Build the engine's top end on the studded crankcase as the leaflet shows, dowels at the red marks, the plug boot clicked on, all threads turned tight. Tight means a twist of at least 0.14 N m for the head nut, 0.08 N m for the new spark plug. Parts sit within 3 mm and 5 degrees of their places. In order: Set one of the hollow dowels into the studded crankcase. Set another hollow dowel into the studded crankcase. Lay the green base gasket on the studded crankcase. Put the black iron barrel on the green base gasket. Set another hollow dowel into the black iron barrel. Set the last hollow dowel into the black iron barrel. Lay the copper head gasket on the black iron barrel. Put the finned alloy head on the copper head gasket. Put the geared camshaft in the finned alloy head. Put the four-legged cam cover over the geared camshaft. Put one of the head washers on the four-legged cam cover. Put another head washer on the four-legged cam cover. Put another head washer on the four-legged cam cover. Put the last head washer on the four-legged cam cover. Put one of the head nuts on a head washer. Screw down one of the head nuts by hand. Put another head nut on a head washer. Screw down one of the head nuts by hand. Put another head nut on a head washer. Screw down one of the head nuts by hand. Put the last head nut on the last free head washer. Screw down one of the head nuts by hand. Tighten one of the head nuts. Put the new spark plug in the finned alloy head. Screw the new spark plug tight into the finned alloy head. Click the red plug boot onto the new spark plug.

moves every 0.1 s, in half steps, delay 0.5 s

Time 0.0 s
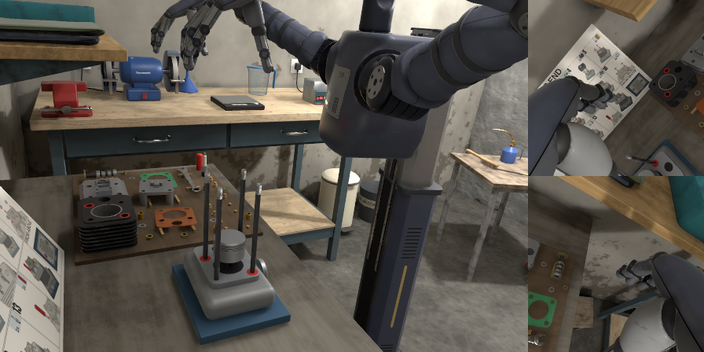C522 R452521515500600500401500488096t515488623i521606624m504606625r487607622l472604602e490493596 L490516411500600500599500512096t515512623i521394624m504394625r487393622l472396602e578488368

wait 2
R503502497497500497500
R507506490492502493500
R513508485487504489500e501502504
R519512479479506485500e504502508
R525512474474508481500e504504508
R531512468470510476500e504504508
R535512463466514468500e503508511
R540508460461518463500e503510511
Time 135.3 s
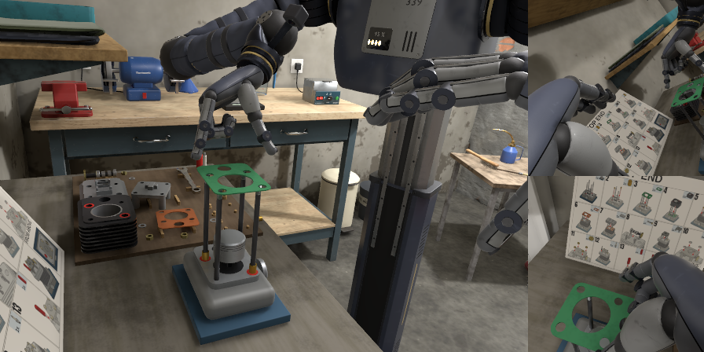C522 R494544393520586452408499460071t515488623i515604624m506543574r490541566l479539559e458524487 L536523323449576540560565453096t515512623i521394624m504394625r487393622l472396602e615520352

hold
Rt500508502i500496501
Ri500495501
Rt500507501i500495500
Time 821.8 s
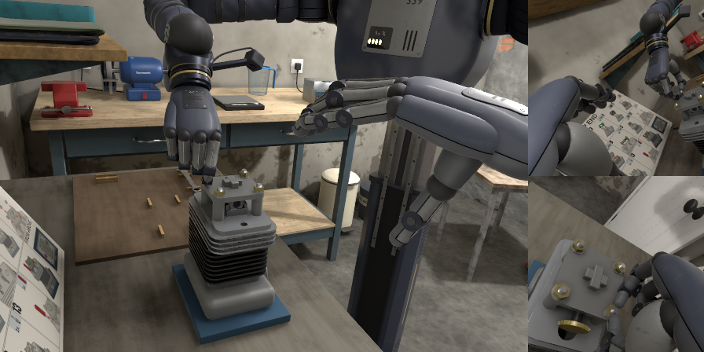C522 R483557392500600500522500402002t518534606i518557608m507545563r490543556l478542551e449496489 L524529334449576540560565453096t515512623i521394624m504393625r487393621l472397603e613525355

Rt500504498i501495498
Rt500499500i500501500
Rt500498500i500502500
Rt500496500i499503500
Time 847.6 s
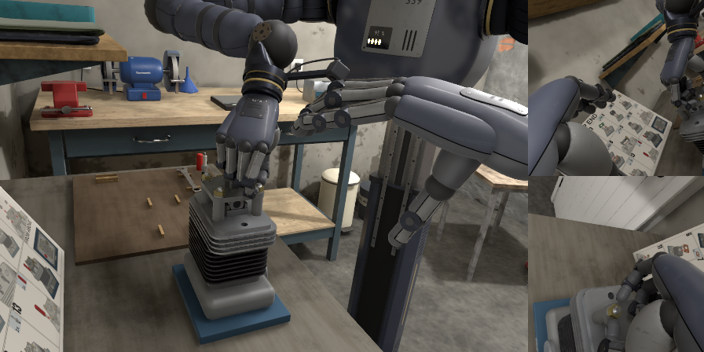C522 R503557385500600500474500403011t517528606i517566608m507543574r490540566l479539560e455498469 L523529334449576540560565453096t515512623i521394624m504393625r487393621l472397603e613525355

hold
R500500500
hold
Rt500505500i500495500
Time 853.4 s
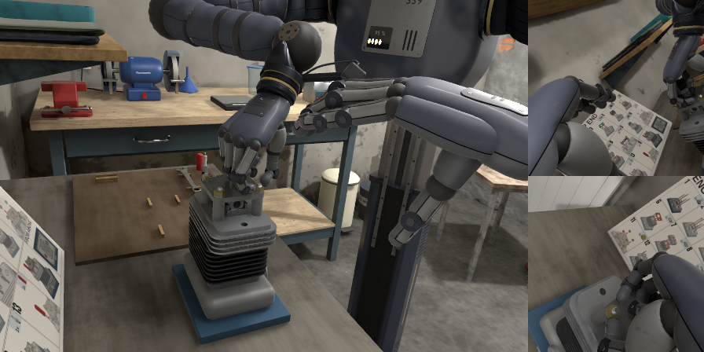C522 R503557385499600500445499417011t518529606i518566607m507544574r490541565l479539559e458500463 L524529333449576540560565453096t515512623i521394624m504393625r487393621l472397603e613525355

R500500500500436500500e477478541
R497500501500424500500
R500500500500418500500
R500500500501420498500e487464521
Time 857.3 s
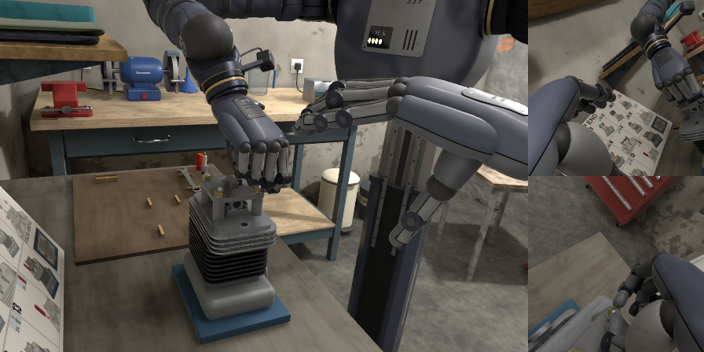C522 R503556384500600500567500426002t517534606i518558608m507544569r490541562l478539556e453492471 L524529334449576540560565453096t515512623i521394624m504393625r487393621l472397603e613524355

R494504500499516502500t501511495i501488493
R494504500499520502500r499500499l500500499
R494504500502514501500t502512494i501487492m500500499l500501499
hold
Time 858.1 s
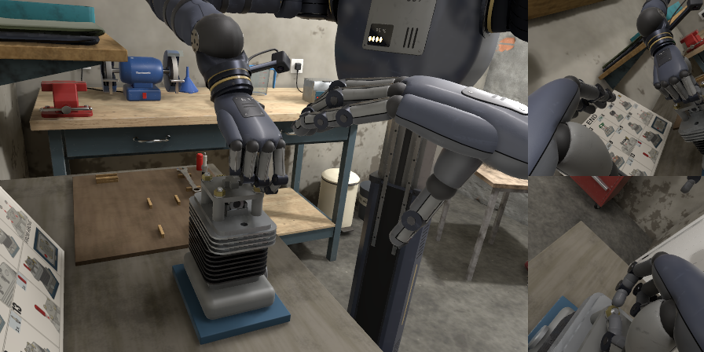C522 R503556384500600499553499415002t517534606i520558608m507544566r490542559l479540554e452489472 L524529334449576540560565453096t515512623i521394624m504393625r487393621l472397603e613524355

R494504500500516500500
R496504501500520500500
R496504501501514503500t503515492m500500499r500500499l500500499
hold
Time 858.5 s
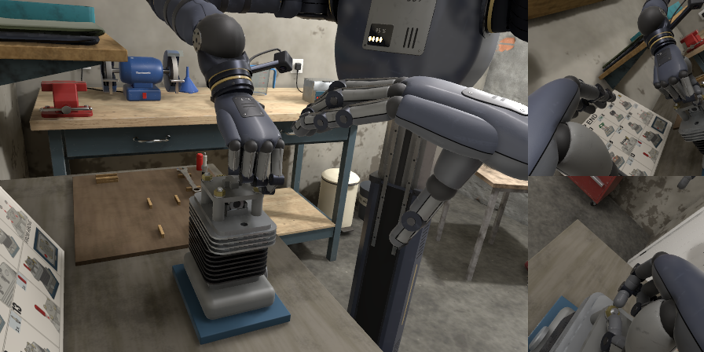C522 R503556384501600500551500414002t517534606i518558608m507545565r490542558l478541553e452488472 L524529334449576540560565453096t515512623i521394624m504393625r487393621l472397603e613524355

R496504501500502500500
hold
hold
Rt502509496i501490495
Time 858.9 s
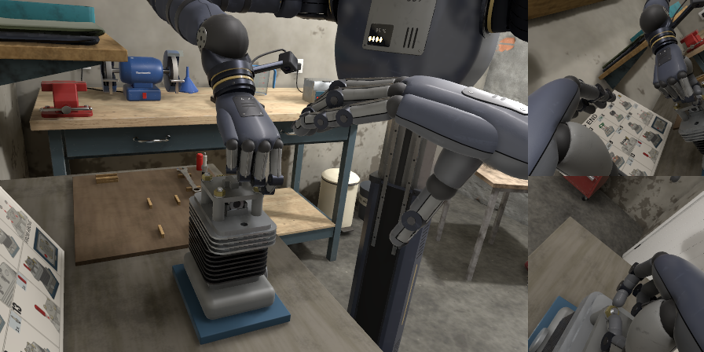C522 R503556384501600500545499411003t517534606i519558608m507545564r490543557l478541552e452488473 L524529334449576540560565453096t515512623i521394624m504393625r487393621l472397603e613524355

Rt500502499i500498499
Rt500499500i500501500
Rt500497500i500503500
R496504501t500495501i500504500
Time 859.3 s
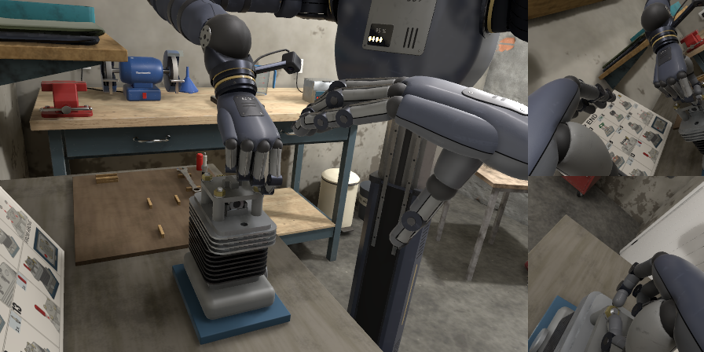C522 R503556384500600500541500409003t517534606i519558608m507545563r490543556l478541551e452488473 L524529334449576540560565453096t515512623i521394624m504393625r487393621l472397603e613524355

Rt500494501i499507500m500500502r500499502l500499501
Rt500497500m500499505r500497503
Ri499503500m500500506r500498506l501498505
Rm499500506r500499504l501499504
Ri499500500m499500505r500500503
Rm500499504r500500502l501500504
Rm500499503r500500502
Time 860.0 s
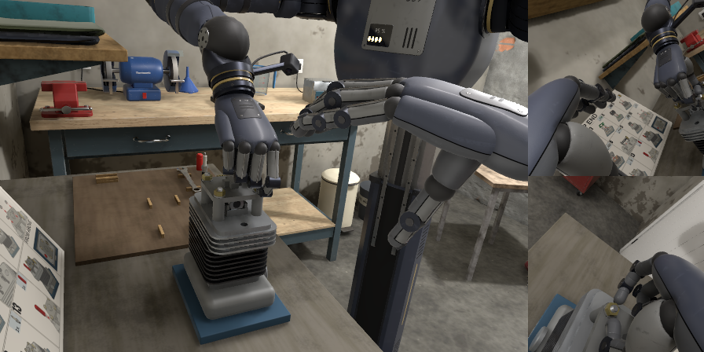C522 R502557384500600500541500409010t517529607i519563608m507545564r490542556l478541551e452488473 L523529334449576540560565453096t515512623i521394624m504393625r487393621l472397603e613524355

Rr500500502l501500503
R500492500500498500500r500500502
R499478502500494500500r500500502l500500501
R499466504500486500500
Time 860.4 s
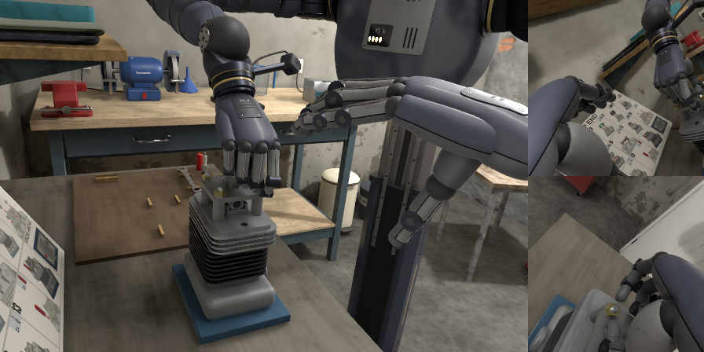C522 R502557384500600500541500409012t517528607i518566608m506544571r490540562l478539555e452488473 L524529334449576540560565453096t515512623i521394624m504393625r487393621l472397603e613524355

R498466506500470500500r500500501
R495472509500454500500
R494480513500444500500
R495486517500438500500
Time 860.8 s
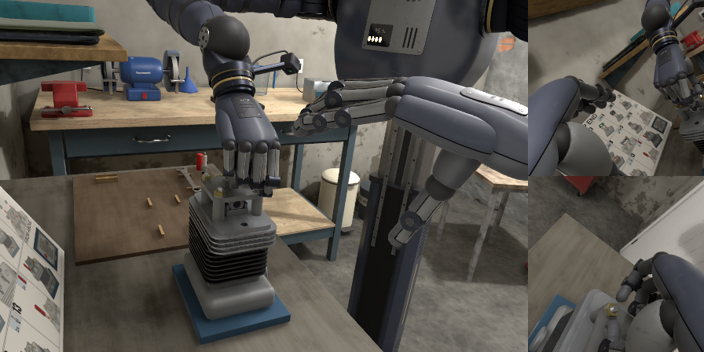C522 R502556384500600500542500409012t517528607i517566608m506543574r490540564l479539559e452488473 L524529334449576540560565453096t515512623i521394624m504393625r487393621l472397603e613524355

R493494521500434500500e507520485
R493498523500434500500e508514482
R492502525500436500500
R492504525502436501500
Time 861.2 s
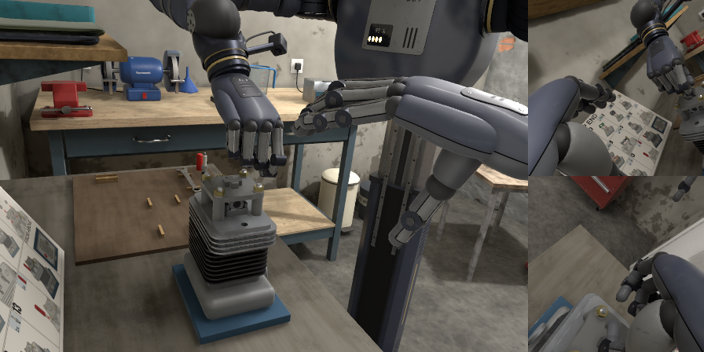C522 R502550385500600500556500417012t517528607i517566608m506543574r490540566l479539560e452486474 L524529334449576540560565453096t515512623i521394624m504393625r487393621l472397603e613524355

R492504525502436501500
R493508523500436500500
R494516519500436500500e520506464
R495520515502438501500e523504459
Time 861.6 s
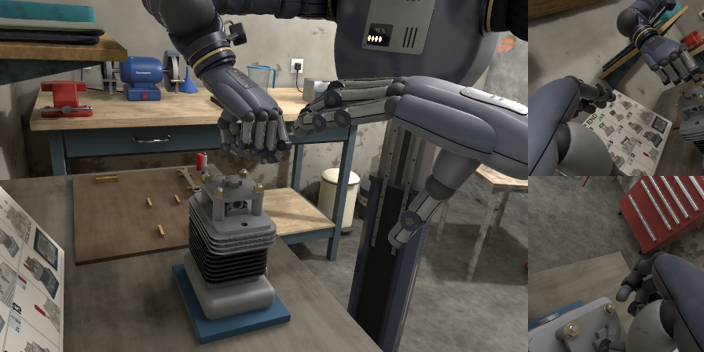C522 R500547390500600500590500457012t517528607i517566608m506543574r490540566l479539560e453490472 L523529334449576540560565453096t515512623i521394624m504393625r487393621l472397603e613524355

R497522510502446501500e522504463
R498526506500460500500
R499528502499478502500
R499526502499492502500
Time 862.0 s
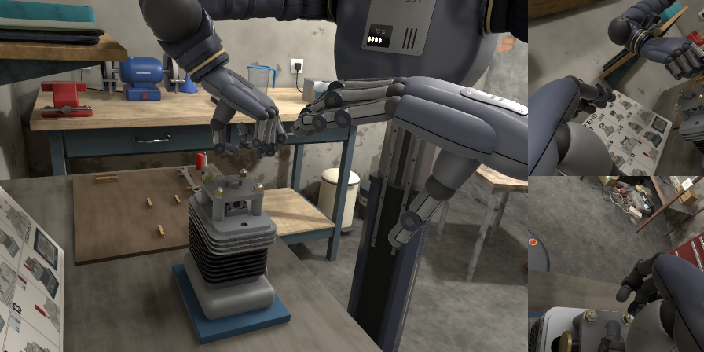C522 R498548395500600500600500503012t517528607i517566608m506543574r490540566l479539560e455494466 L523529334449576540560565453096t515512623i521394624m504393625r487393621l472397603e613524355

R499514502
R499504502500500500500
hold
hold
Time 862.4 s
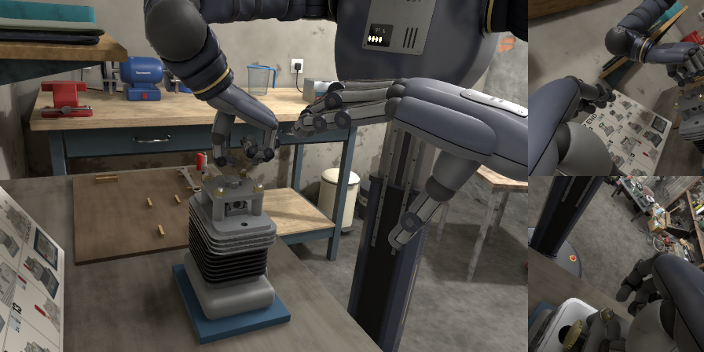C522 R498553397501600500592499539012t517528607i517566608m506543574r490540566l479539560e460495459 L524529334449576540560565453096t515512623i521394624m504393625r487393621l472397603e613524355

R501500498500496500500
R501500498500492500500t501504500i501495500
R502500501500494500500t501505500
Ri500494500
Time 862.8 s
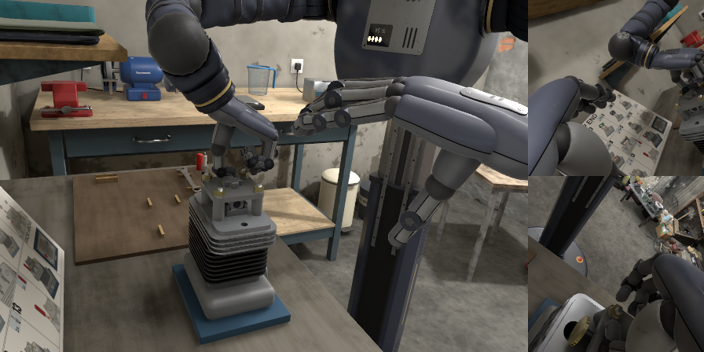C522 R498557398500600500589500545012t517528607i517566608m506543574r490540566l479539560e460497458 L523529334449576540560565453096t515512623i521394624m504393625r487393621l472397603e613524355

Ri500494500
hold
Rt499502500i500499499
R498500499
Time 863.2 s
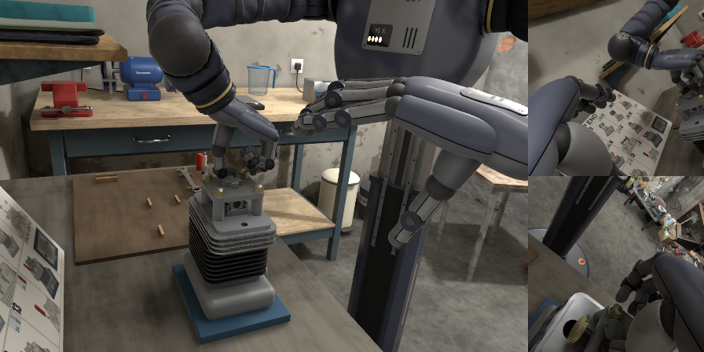C522 R498557398500600500588500548010t517529607i518565608m506543574r490540566l479539560e461497457 L524529334449576540560565453096t515512623i521394624m504393625r487393621l472397603e613524355

Rt501505496i502491495m500500499r500500499l500500499
Rt502512492i504484491m500500497r500500497l500500497
Rt503517489i505478486l501500497
R498500499500502500500i504480487m500500497r500500497
R499500497500518500500t502519489m500500497r500500497l501501498
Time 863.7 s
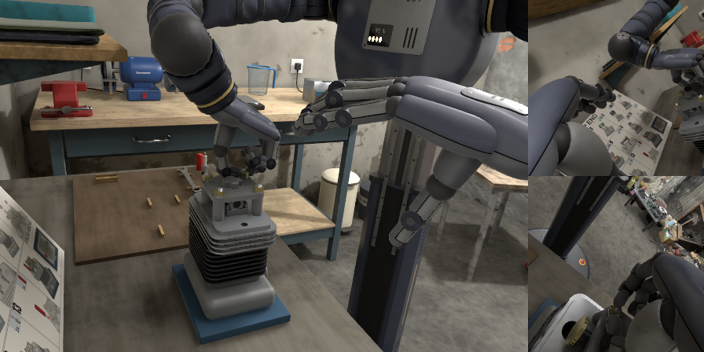C522 R498557398500600500587500549003t518534607i518560609m506543574r490540566l479539560e461497457 L524529334449576540560565453096t515512623i521394624m504393625r487393621l472397603e613524355

R497500495500534500500t502518489m500500497l501501498
R497500495500526500500t502516490i503481488m500500497r500500497l500500498
Rt502515491i503482489m500500497l500500498
Rt503514492i503483490m500500497r500501497l500500498
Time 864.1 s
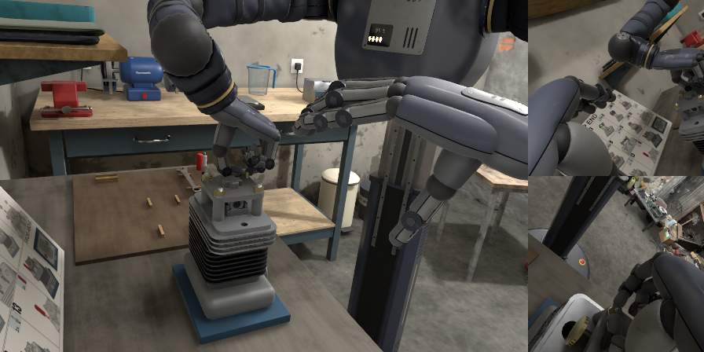C522 R498557398500600500587500549001t518534606i518558608m506543571r490540563l479539557e461497457 L524529334449576540560565453096t515512623i521394624m504393625r487393621l472397603e613524355

R499500496500502500500t503513492i503484490m500500497l500501498
Rt503512493i503485491r500501498l500501498
R498500493500504500500t503511494i503486492m500501498r500501498
R498500493500516500500l500501499e494492506
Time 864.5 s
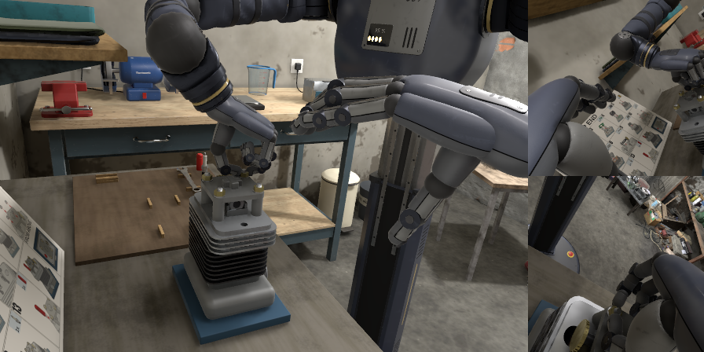C522 R498557398500600500594500534001t517535606i519558609m506543568r490540560l479540555e459498460 L524529334449576540560565453096t515512623i521394624m504393625r487393621l472397603e613524355

R498500493500526500500t502510494i502487492m500501499r499501499
R497502495500518500500r499502499
hold
Rt501510495
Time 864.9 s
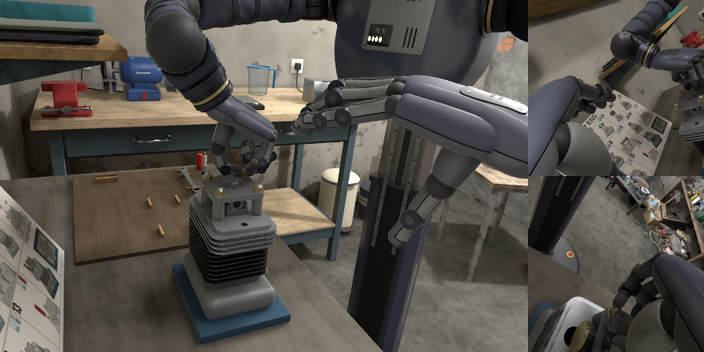C522 R498557398500600501594500534001t517535606i519558609m506543564r490541557l478541552e459498460 L524529334449576540560565453096t515512623i521394624m504393625r487393621l472397603e613524355

Ri497487492
Rt501508496i497488492
Rt501503499i500496498
Rt501499500i506500500
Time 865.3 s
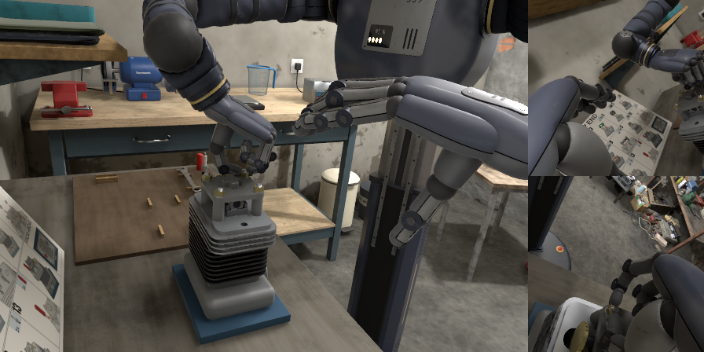C522 R498557397500600501598500522001t519534606i524557609m506545563r490543556l478542551e458497462 L524529334449576540560565453096t515512623i521394624m504393625r487393621l472397603e613524355

R497502497500502500500t501498500i506501500
Rt500496500i503503500
Rt500495500i502504500
Rt499496500i498508499m500499505r500498504l501498502
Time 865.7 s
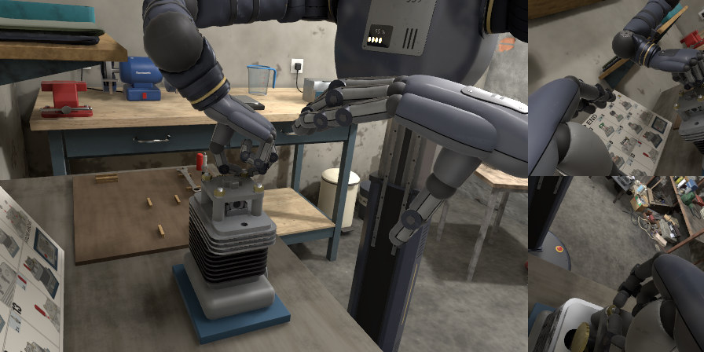C522 R498557397500600500598500522002t518534606i518558609m506545563r490543556l478542551e458497463 L524529334449576540560565453096t515512623i521394624m504393625r487393621l472397603e613524355

Ri495506499m500498507r500499504l501497503
Ri494503499m500499508r500498507l500498505
Rm500500506r500500504l500499504
Ri497499500m500501504r500500504
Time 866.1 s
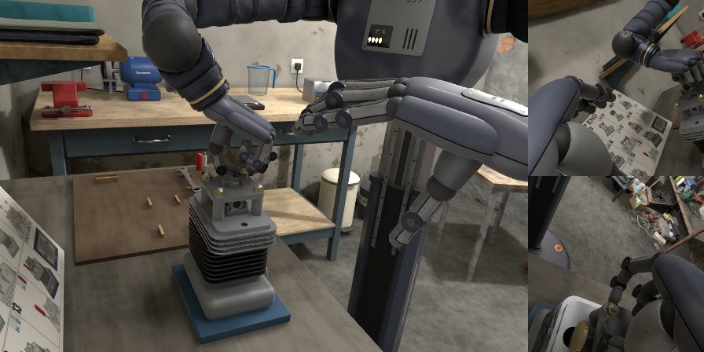C522 R498557397500600500598500521006t519531606i525560609m506545563r490543556l478542551e458497463 L524529333449576540560565453096t515512623i521394624m504393625r487393621l472397603e613524355

R501500504r500500502l501500502
R500500506r500500502
Rm500500501l501500502
Rr500500501
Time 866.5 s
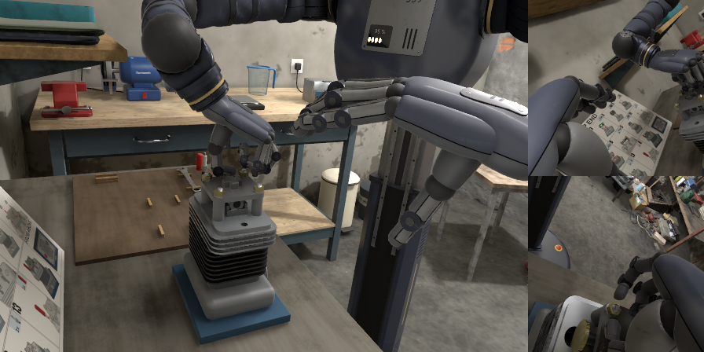C522 R498557397500600500598500521011t518528606i520567608m506543571r490541561l478539555e458497463 L524529334449576540560565453096t515512623i521394624m504393625r487393621l472397603e613524355

Rr500499501l500500501
hold
R500496500r500499501 Le501508498
R498482499500498500500
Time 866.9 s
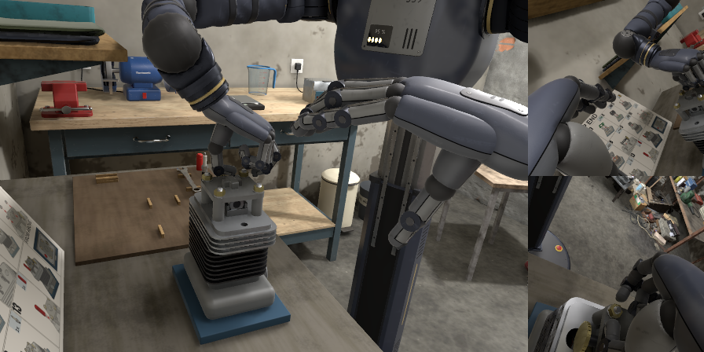C522 R498557397500600500598500521011t518528606i518566608m506544573r490541564l479539558e457497463 L523529334449576540560565453096t515512623i521394624m504393625r487393621l472397603e613524355

R497468495500496500500
R495462484500490500500
R492468472500484500500
R486480458500480500500
R480494450499476502500
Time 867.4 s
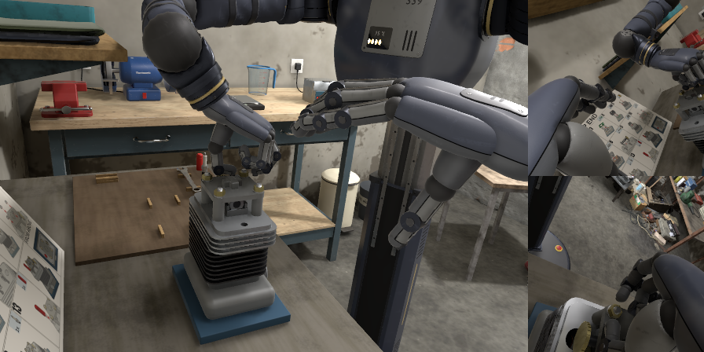C522 R498556397500600500598500521011t518528606i518566608m506544574r490540566l479539559e457498464 L524529334449576540560565453096t515512623i521394624m504393625r487393621l472397603e613525355

R479502445499472502500
R479506447499472502500
R484520457500474500500
R488532471500476500500
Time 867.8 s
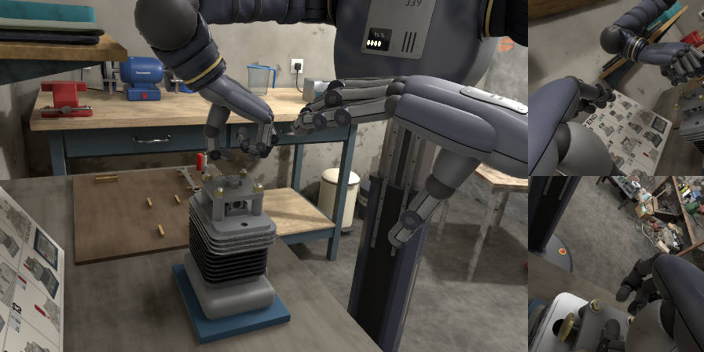C522 R496549393501600500595499530011t518528606i518566608m506544574r490540566l479539559e459495459 L524529334449576540560565453096t515512623i521394624m504393625r487393621l472397603e613525355

R494536486499484502500
R497530495
R498518499
hold
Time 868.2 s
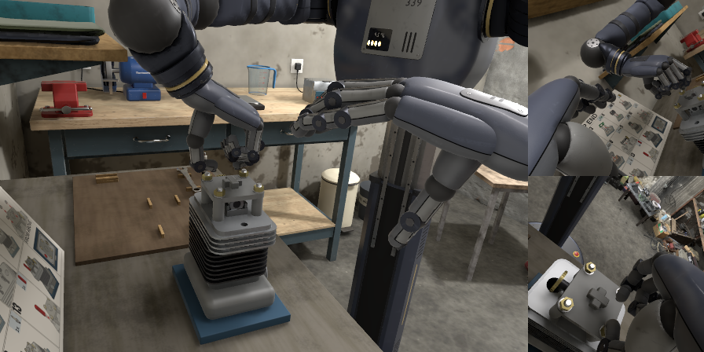C522 R491550381500600500587500548011t518528606i518566608m506544574r490540566l479539559e470495445 L523529333449576540560565453096t515512623i521394624m504393625r487393621l472397603e613525355

hold
hold
R502500501500496500500
R502500501500494500500t499504501i500496500
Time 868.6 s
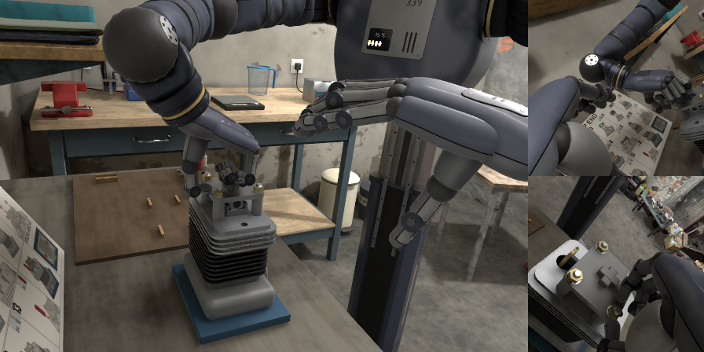C522 R490557379500600500582500557011t518528606i518566608m506544574r490540566l479539559e479498437 L524529333449576540560565453096t515512623i521394624m504393625r487393621l472397603e613525355

Ri500495500
R500500500500498500500t500504500i501495500
Ri500495500
Rt500502500i500495500
Rt500502500i500499499
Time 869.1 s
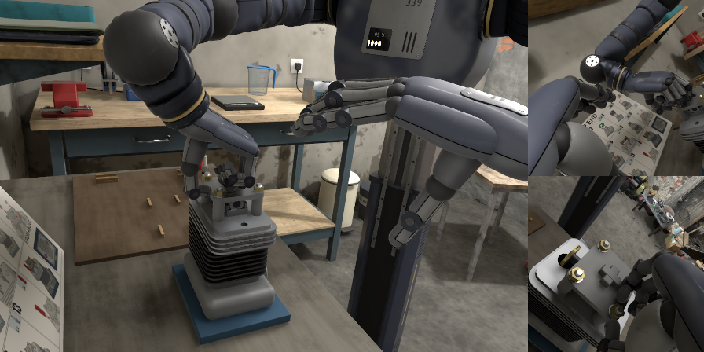C522 R490557379500600500582500557011t518528606i518566608m506544574r490540566l479539559e479498437 L524529334449576540560565453096t515512623i521394624m504393625r487393621l472397603e613525355

R500500500t500503500i500500499
Rt500502498i501495497
Rt501509495i502487494m500500497r500501498l500501498
Rt502515490i504481488r500500497l501500497
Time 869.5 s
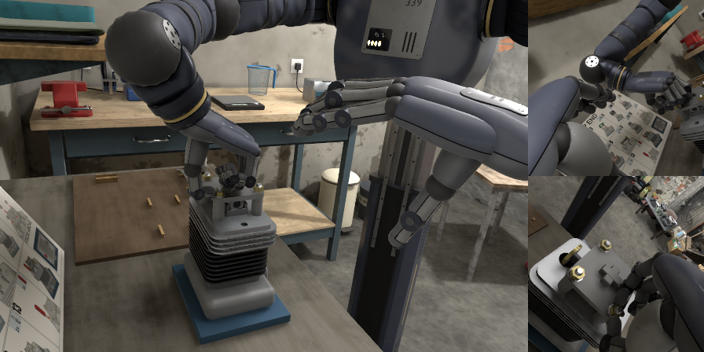C522 R490557378500600500581500559004t518533606i518561608m506544574r490540566l479539559e480498437 L524529334449576540560565453096t515512623i521394624m504393625r487393621l472397603e613525355

R500500500500502500500t503518489i505480487m500500497r500500497l501501497
R499500497500520500500t503519488i505479486m500500497r500500497l501501497e485494508
R499500496500534500500m500500497r500500497
R499500496500526500500t502518489i504480487m500500497r500500497l500500498
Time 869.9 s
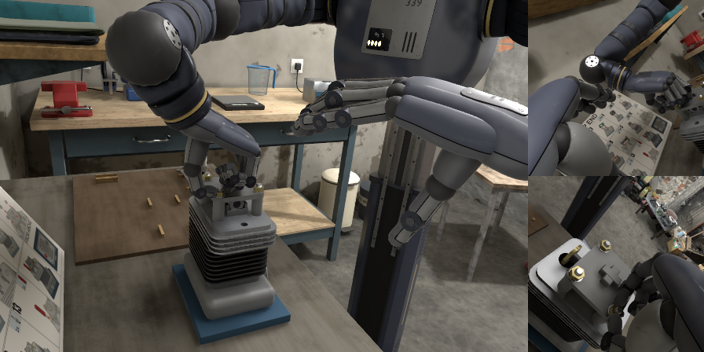C522 R490557378500600500581500559002t517535606i518560608m506544574r490540566l479539559e480498437 L524529334449576540560565453096t515512623i521394624m504393625r487393621l472397603e613525355

Ri504481488m500500497r500500497l500500498
Rt502516490i504482488m500500497l500500498
Rt502515491i503483489m500500497r500501497l500501498
R499500497499502502500t502514492i503484490m500500497
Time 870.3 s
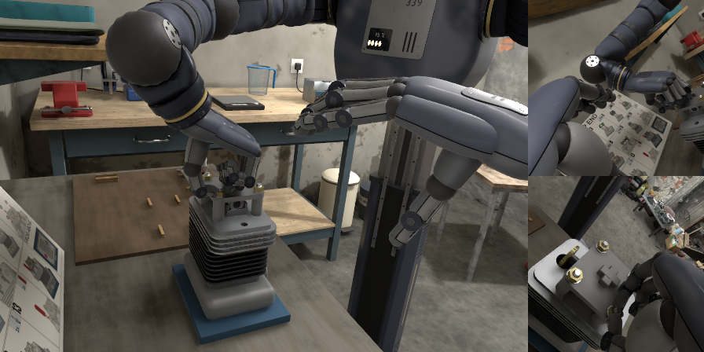C522 R491557379500600500582500557002t518534606i518559608m506544571r490540563l479539556e478498438 L524529334449576540560565453096t515512623i521394624m504393625r487393621l472397603e613525355

R499500497499514502500i503485491m500501498l500501499
R499500496500524500500t502513492m500501498r500501499l500501499
R499500496498518499500
Ri503486491r500501499
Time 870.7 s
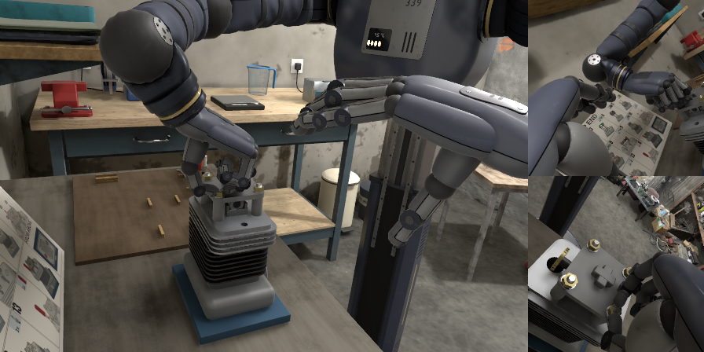C522 R491557378500600500590500544001t518535606i519558608m506544566r490540559l479540553e476498440 L524529334449576540560565453096t515512623i521394624m504393625r487393621l472397603e613525355

R499500496500502500500t501512493r499501499
hold
hold
Rt501509495i502489494
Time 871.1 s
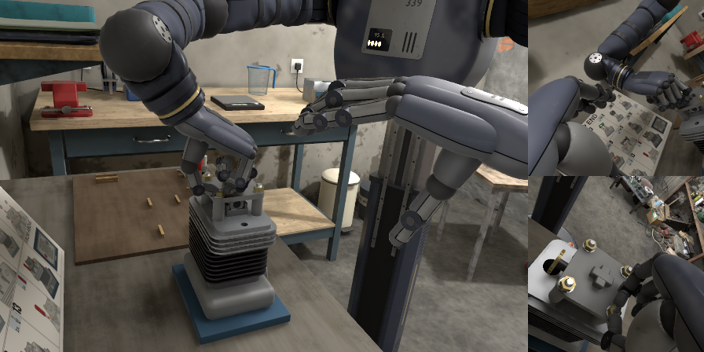C522 R491557378499600500592500538001t518535606i518558609m506544564r490541557l478541552e474498442 L524529334449576540560565453096t515512623i521394624m504393625r487393621l472397603e613525355

Rt500503498i500496498
Rt500499500i500501500
Rt500497500i499502500
Rt500496502i500504500
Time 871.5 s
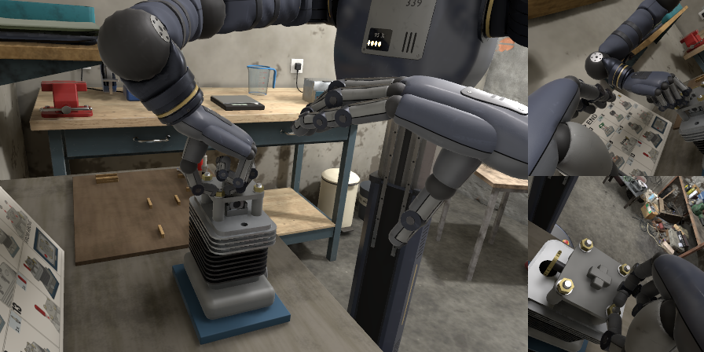C522 R491557378500600500594500533002t518535606i519558609m506545563r490542556l478542551e473498442 L524529334449576540560565453096t515512623i521394624m504393625r487393621l472397603e613525355

Rt500495501i500504499
Ri499506499m500499505r500499504l501498502
Rt499498499i499504499m500499506l500499503
R499500502t499499499i499502500m500500506r500500505l501498506
Rm500500506r500499505
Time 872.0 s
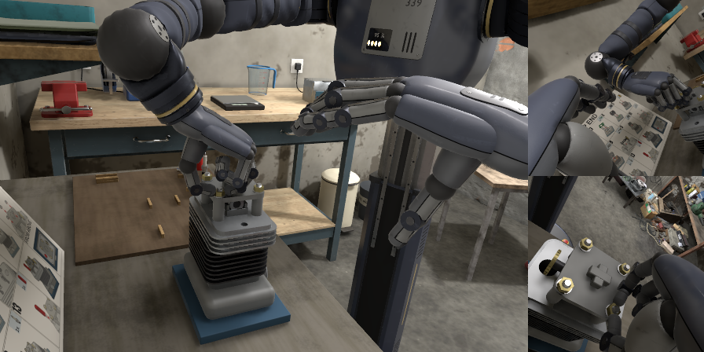C522 R491557378500600500594500533004t518533606i519560609m506545563r489542556l478542551e473498442 L524529334449576540560565453096t515512623i521394624m504393625r487393621l472397603e613525355

Rm500500505r500500503l500500502
R499500504m500500504r500500502l500500502
R498500506r500500502
Rr500499503l501499502
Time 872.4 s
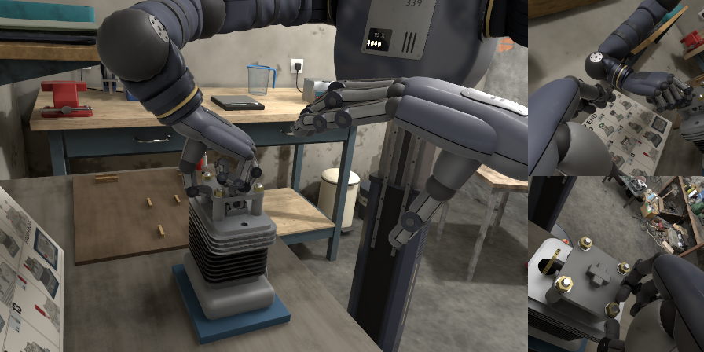C522 R491557378500600500594500533011t518529607i518566608m506544568r490541560l478540553e473498442 L524529334449576540560565453096t515512623i521394624m504393625r487393621l472397603e613525355

Rr500500501
Rr500499501l500500501
hold
hold
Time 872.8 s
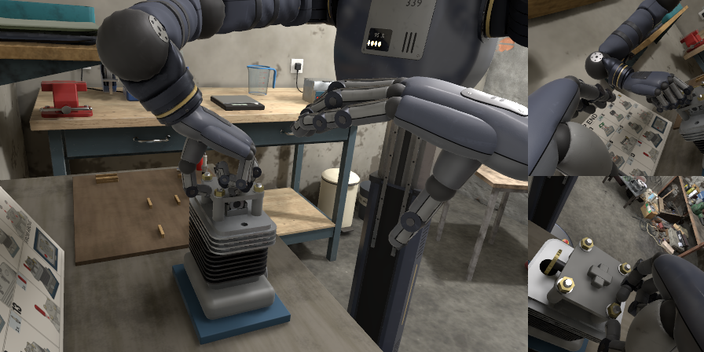C522 R490557378500600500594500533011t517529606i518566608m506544573r490541564l478540558e473498443 L524529333449576540560565453096t515512623i521394624m504393625r487393621l472397603e613525355

R500500500500492500500
R499500502500486500500
R501500503500482500500
R500500500500484500500t500504500i500496500
R500500500500490500500t500505500i500495500
Ri500495500
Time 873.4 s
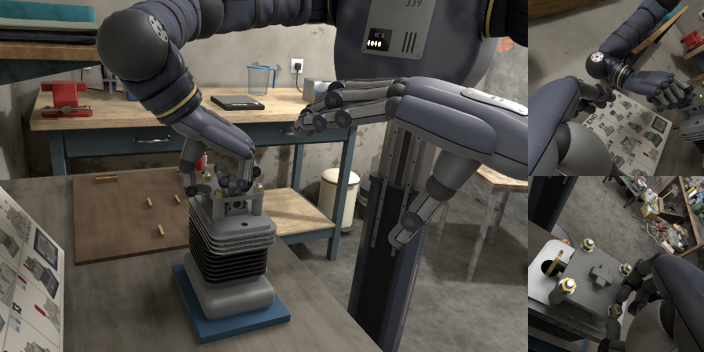C522 R490557378500600500594500533011t517529606i518566608m506544574r490540566l478539559e472498443 L524529333449576540560565453096t515512623i521394624m504393625r487393621l472397603e613525355

Ri501495500
Ri501495500
Rt500501500i500499499
R500500500t500502500i500500499
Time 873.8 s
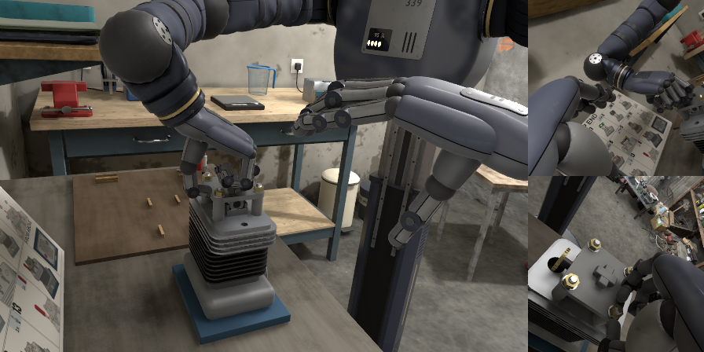C522 R490557378500600500590500544010t517529606i518565608m506544574r490540566l478539559e475498440 L524529334449576540560565453096t515512623i521394624m504393625r487393621l472397603e613525355

Rt501502499i501495498
Rt501509495i502488494m500500498r500501498l501500498
Rt502516490i504482489m500500497r500500497
R500500500500504500500t502518489i504480487m500500497l501501497
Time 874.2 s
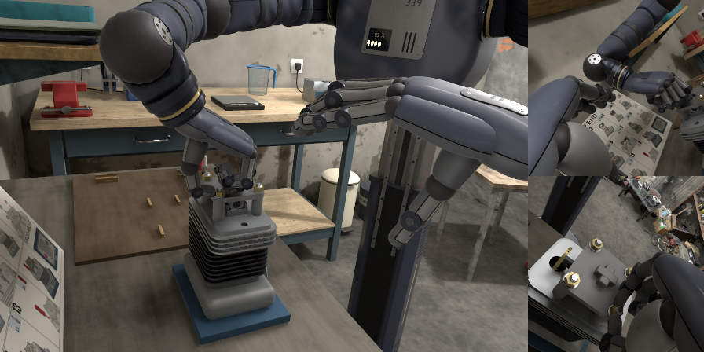C522 R490557378500600500589500545003t517534606i518560609m506544574r490540566l478539559e475498440 L524529334449576540560565453096t515512623i521394624m504393625r487393621l472397603e613525355

R499500497500522500500t502519489m500500497r500500497
R499500496500540500500m500500497r500500497l501500498e471500526
R499500496500532500500t502518489m500500497r500500497l500500498
Rt503517490i503481488m500500497r500500497l500500498
